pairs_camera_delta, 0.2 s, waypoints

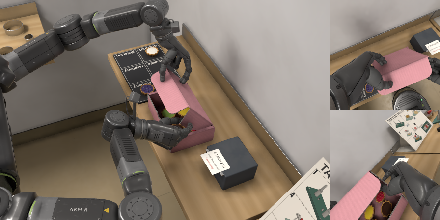R 63 41 1136, 62 -23 75, 74 50 -46, 3, tips 15 33 123, 16 59 124, 7 45 64, -10 42 57, -22 41 51. L 25 -101 1198, -21 93 29, -85 -3 -52, 60, tips 15 -11 124, 23 -85 125, 7 -87 125, -10 -41 60, -22 -41 54. Base. Camera 985, 1 -68 -74

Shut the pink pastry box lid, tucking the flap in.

R: position x=-3 y=+2 z=-1 rotation rx=-0.1 ry=-0.1 rz=+0.0 grip=+10 thumb thumb_x=+0 thumb_y=-6 thumb_z=+0 index index_x=-1 index_y=+8 index_z=+1 middle middle_x=+0 middle_y=+0 middle_z=+6 ring ring_x=+0 ring_y=-2 ring_z=+5 little little_x=+1 little_y=-1 little_z=+4 | L: position x=-2 y=+3 z=+2 rotation rx=-0.1 ry=-0.2 rz=+0.2 grip=-3 thumb thumb_x=+0 thumb_y=-2 thumb_z=+0 index index_x=+0 index_y=+0 index_z=+0 middle middle_x=+0 middle_y=+4 middle_z=+0 ring ring_x=+0 ring_y=+0 ring_z=+2 little little_x=+1 little_y=+1 little_z=+1 | base forward=+0 left=+0 turn_left=+0.0
